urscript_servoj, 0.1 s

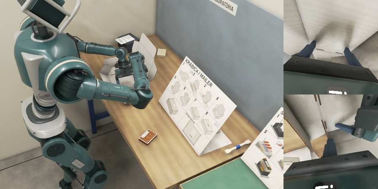R joints 62 14 -79 86 50 -77 76, 503 23 86, 29 17 -94, 7 98 19, 0. L joints 39 31 -56 87 73 -73 -59, 446 84 18, -6 -48 -88, 99 -14 0, 93. Torso joints 429. Base. Camera -174 -1137 1136, 38 66 -65, 87 -50 1
servoj([1.0750, 0.2461, -1.3738, 1.5060, 0.8704, -1.3379, 1.3234]) # right
rq_move(255) # right
servoj([0.6772, 0.5440, -0.9711, 1.5145, 1.2695, -1.2764, -1.0328]) # left
rq_move(40) # left
set_torso([0.429])
set_base([0.000, 0.000, 0.0000])

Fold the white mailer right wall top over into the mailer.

servoj([1.0523, 0.2505, -1.3931, 1.5395, 0.8342, -1.3410, 1.3590]) # right
servoj([0.6654, 0.5385, -0.9805, 1.5007, 1.2508, -1.2576, -1.0368]) # left
rq_move(41) # left
set_torso([0.427])
set_base([0.000, 0.000, -0.0003])
